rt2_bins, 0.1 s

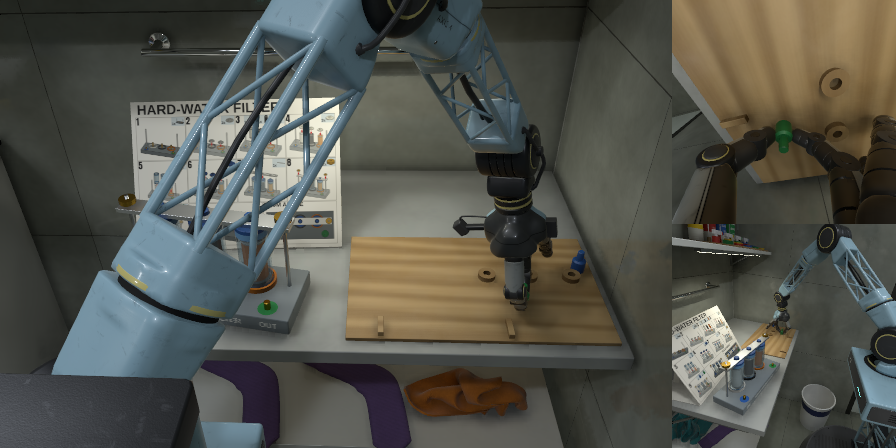R 586 -500 39, -6 -20 -98, 95 -31 0, 18, tips 0 -22 176, 30 116 164, 0 19 178, -30 115 164. Base. Camera -258 -244 780, 81 7 -58, 6 -100 -3

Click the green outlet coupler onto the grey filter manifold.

0 127 134 139 128 128 135 249 128 128 128 128 126 129 128 128 128 128 126 129 128 128 128
